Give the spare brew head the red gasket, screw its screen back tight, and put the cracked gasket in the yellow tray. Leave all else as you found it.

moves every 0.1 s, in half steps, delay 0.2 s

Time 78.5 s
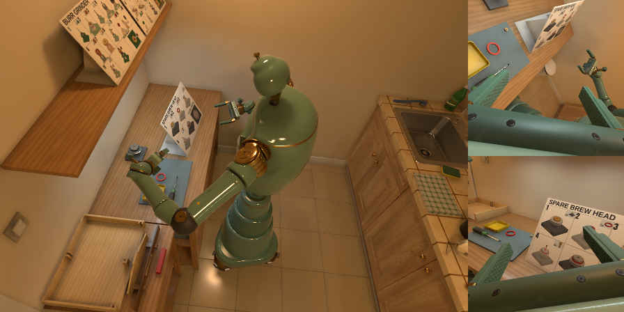C550 R493788571406507466465469588110e603764551 L430755453513558580566435537110e473717358

R470386490434502470500
R470380488428500469500
R469378487428500467500
R468378485428500467500
R466382477427498465500
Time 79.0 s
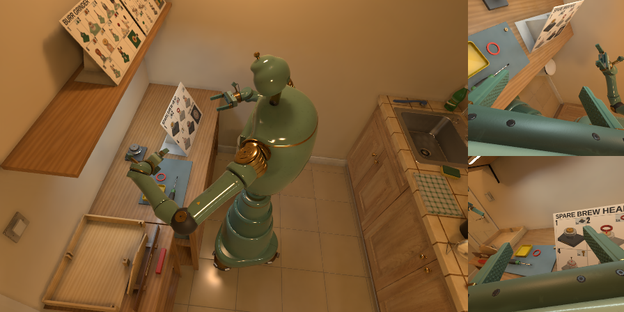C550 R487764569408511462465520591110e605754565 L430755453513558580566435537110e473717358

R465390466428492462500
R464398451428484458500
R463406438427476456500e427438563
R463410434427472456500e415462545
R462410432427472456500e407486528
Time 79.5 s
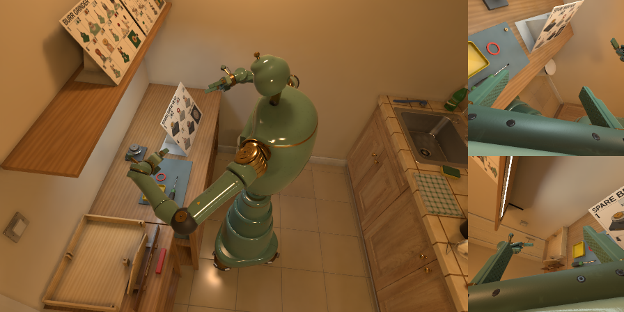C550 R478735561415514449480581556110e597732589 L430755453513558580566435537110e473717358

R462408432427470456500
R462408432427470456500
R463408434428470458500
R465414439433472460500
R474434453449478470500
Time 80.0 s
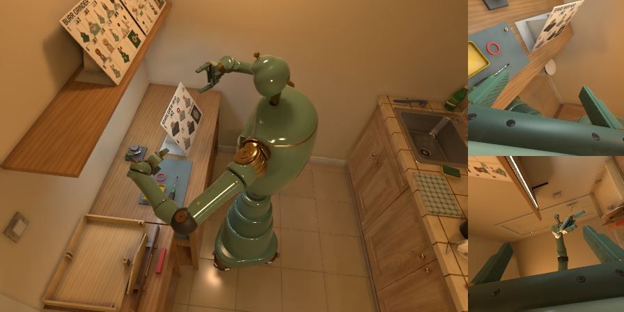C550 R468712544436502423512599492110e572729596 L430755453513558580566435537110e473717358

R483456470468486480500
R493478486485494492500
R499492494495498498500
hold
R500500500
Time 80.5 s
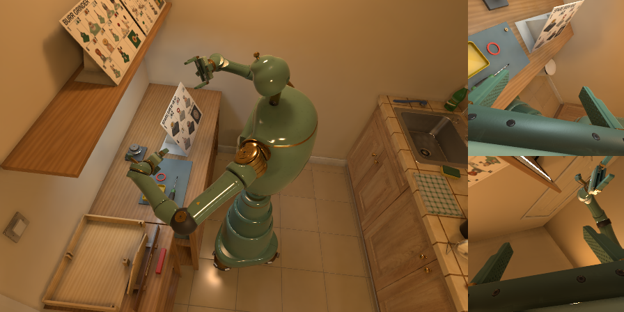C550 R462697533448484416539583460110e556732593 L430755453513558580566435537110e473717358

hold
R500504500 L502504499
R500514500e500514500 L502514499e498514501
R500524500e502524504 L500524500e498528501
R500536500e501532506 L500534500e498542501
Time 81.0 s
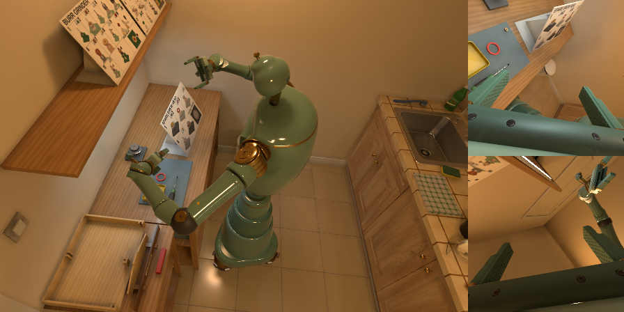C550 R461697533448484416539583460110e556733593 L430755453513558580566435537110e473718358

R500542500e503538505 L500542500e498548501
R500550500e504544503 L502552499e498552501
R500552500e504544503 L500552500e498552501
R500546500e502542504 L500546500e498548501
R500542500e500540504 L501542502e497546499
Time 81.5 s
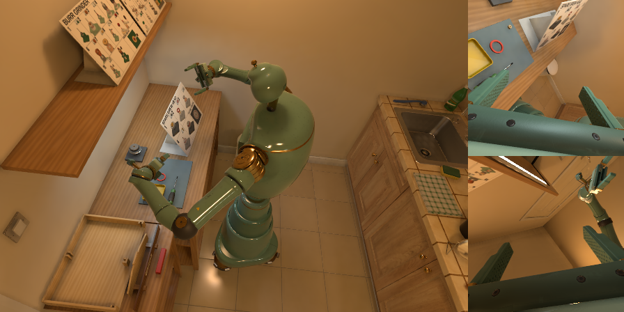C550 R461707533448484416539583460110e557741594 L430765453513558580566435537110e473728357

R502542499e500540504 L502542499e497544499
R502544499e500540504 L502544499e497546499
R500540500e500538504 L500540500e497544499
R500538500e500536504 L500538500e496542500
R500538500499500498500e500536504 L502538499499500498500e497540499
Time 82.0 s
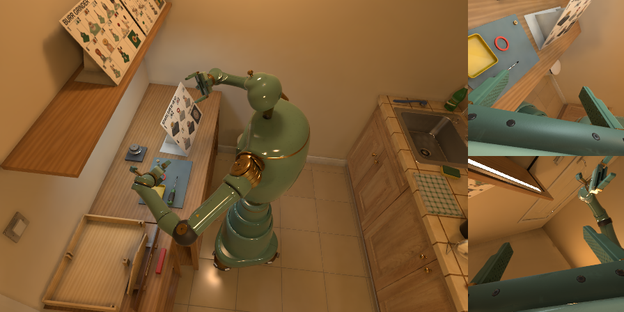C550 R461721533448484416539583460110e557754595 L430779453513558580566435537110e473743357

R500538500e500538504 L502538499e497540499
R500538500e498538505 L500538500e496540497
R500540500e499540507 L500540500e496544497
R502542499e499542507 L500542500e496546497
R502542499e501542506 L502544499e496546497
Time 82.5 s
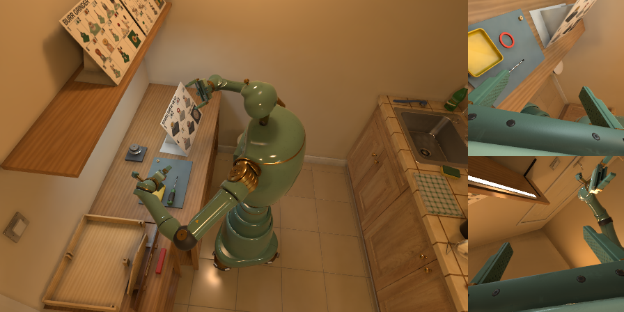C550 R461730533448484416540582460110e557762596 L430788453513559580565434537110e472751357

R502542499e501540506 L500542500e496544497
R500542500e500540504 L500542500e496544497
R500540500e498538505 L500540500e496542497
R502540499e499538507 L502540499e496542497
R502540499e499538507 L502540499e496544497
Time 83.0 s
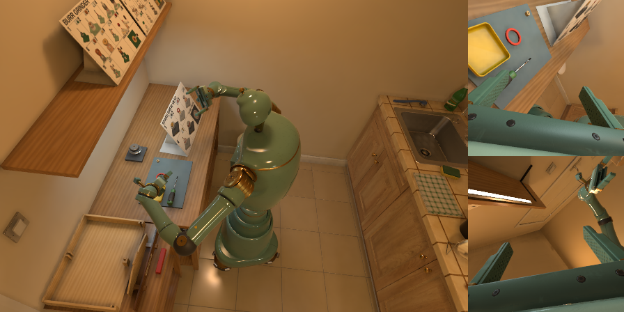C550 R461741533448484416540582460110e556772598 L429799453513559580565434537110e471763356

R502540499e499538507 L502540499e496544497
R502538499e499536507 L500536500e496542497
R502532499e498532510 L502532499e496538496
R504520498501500502500e497524508 L502522499e497532495
R504510498e498514505 L502510499501500502500e499520498
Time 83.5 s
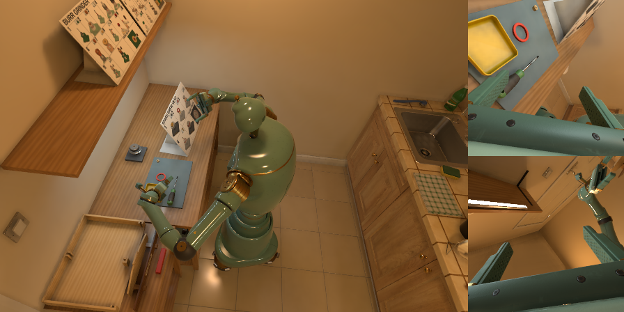C550 R461752533448484416540582460110e556782600 L429810453513559580565434537110e470774355

Re501502502
hold
hold
hold
hold
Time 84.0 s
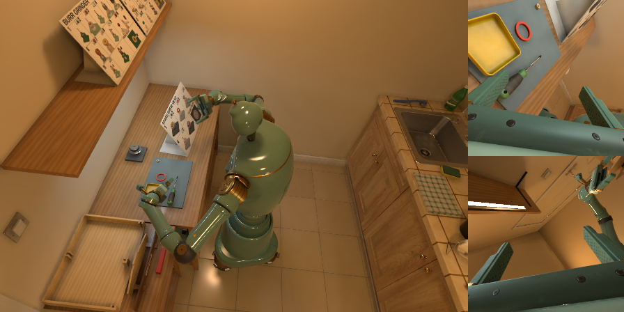C550 R462755533448484416539583460110e556785601 L430813453513559580566435537110e470778354

B500500497
B500500486
B500500471
B500500456
B500500443
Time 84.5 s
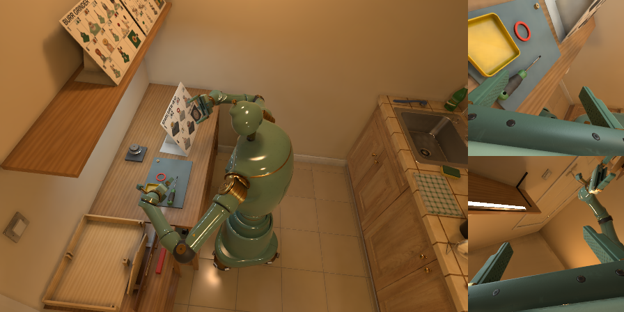C550 R463755535446484418538583459110e562785601 L429813456515558580567435535110e466778358

B500500434
B500500429
B500500428
B500500432
B500500441
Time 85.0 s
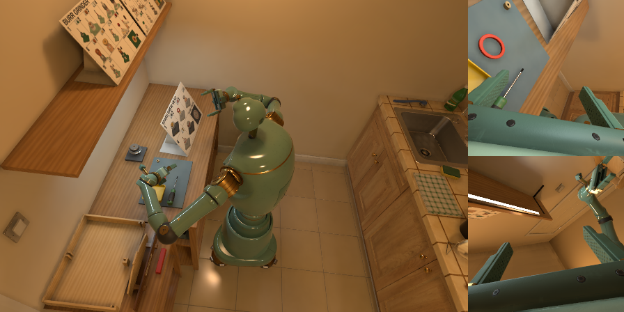C550 R479755552431484430529583452110e587785597 L430813481531559575573435521110e448778376

B500500453
B500500467
B500500483
hold
hold
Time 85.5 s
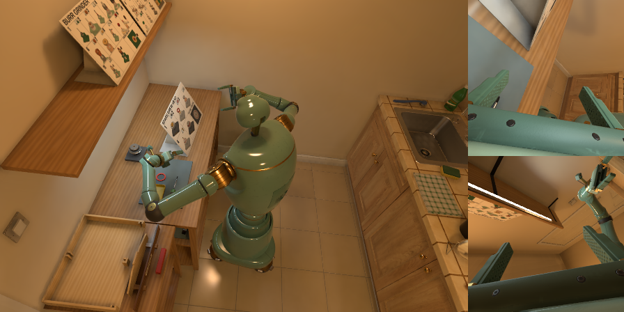C550 R498755566418484445519583447110e612785589 L436813505545559568575435507110e433778399

hold
hold
L502502491493504505470
L502506478486508511500
L504510460474514520500
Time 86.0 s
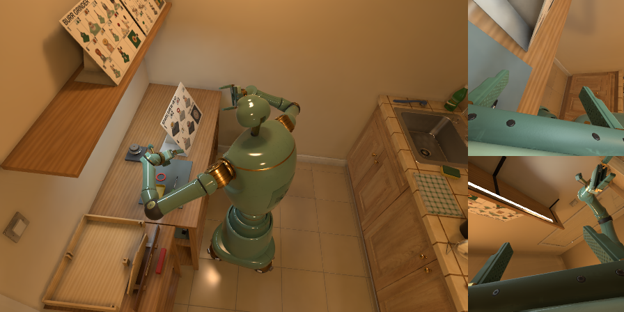C550 R499755566418484445519583447110e613785588 L436813506545559567576435506105e432778400

L504514444463520527500
L503514436456524532500
L501514432454524532500
L500514430452524534500
L501512429452526533500
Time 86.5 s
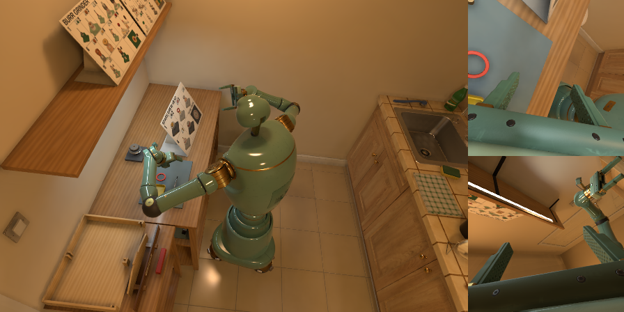C550 R499755566418484445519583447110e613785588 L437817492536586535590458509080e430772401

L501510429452526534500
L498510429454526535500
L497510433455524533500
L498514439458522530500
L499530453467518522500
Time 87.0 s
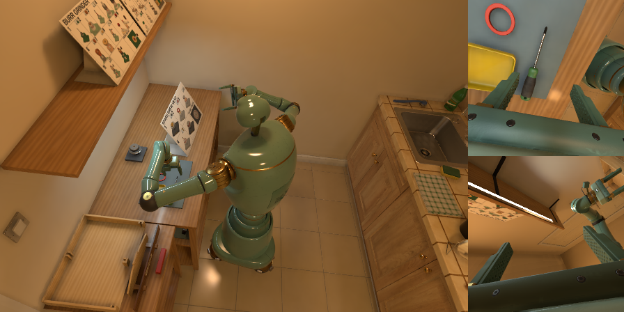C550 R499755566418484445519583447110e613785588 L437820475514599496599486501080e428769405

L501546470479512514500
L501544486489506507500
L501534496
L501518498
hold
